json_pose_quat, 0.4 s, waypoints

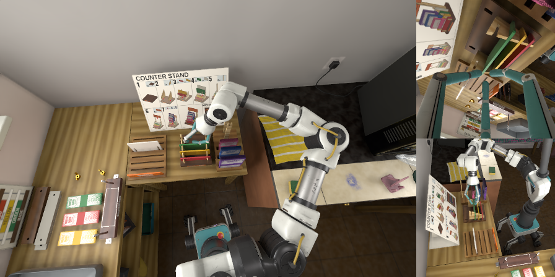R 584 -5 167, 6 45 -89, -99 15 1, 19, tips 0 -16 199, 14 8 200, -14 8 200. Camera 286 -21 891, 36 -8 -93, -23 -97 0
{"arm": {"position": [0.584, -0.005, 0.167], "rotation": [0.173, -0.632, 0.740, 0.154], "gripper": 0.019, "thumb": [0.000, -0.016, 0.199], "index": [0.014, 0.008, 0.200], "middle": [-0.014, 0.008, 0.200]}}

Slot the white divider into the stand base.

{"arm": {"position": [0.636, 0.161, 0.181], "rotation": [0.161, -0.623, 0.739, 0.201], "index": [0.013, 0.008, 0.200], "middle": [-0.013, 0.008, 0.199]}}
